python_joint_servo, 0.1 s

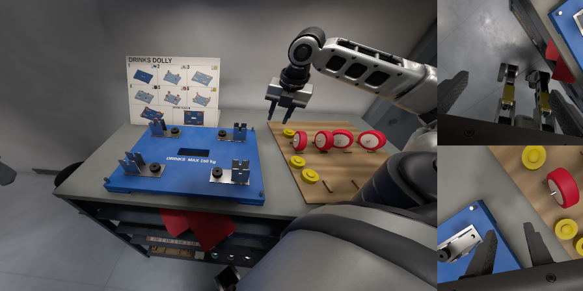R joints 85 92 -70 117 86 -98 82, 350 -447 1003, 15 -14 -98, -85 -53 -6, 38. L joints 120 48 -89 112 118 -103 67, 359 179 1108, 0 0 -100, 0 -100 0, 110. Torso joints 380. Base. Head -34 42. Camera 109 -47 1260, 62 -42 -67, -56 -83 0
right.servo_j([1.487, 1.614, -1.228, 2.039, 1.502, -1.714, 1.427])
right.gripper.move(0.038)
left.servo_j([2.096, 0.834, -1.558, 1.950, 2.058, -1.803, 1.177])
left.gripper.move(0.110)
torso.move(0.380)
base.move(0.000, 0.000, 0.000)
head.move(-0.593, 0.731)

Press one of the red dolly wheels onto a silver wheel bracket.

right.servo_j([1.540, 1.793, -1.307, 2.066, 1.494, -1.651, 1.146])
left.servo_j([2.097, 0.834, -1.558, 1.950, 2.058, -1.804, 1.177])
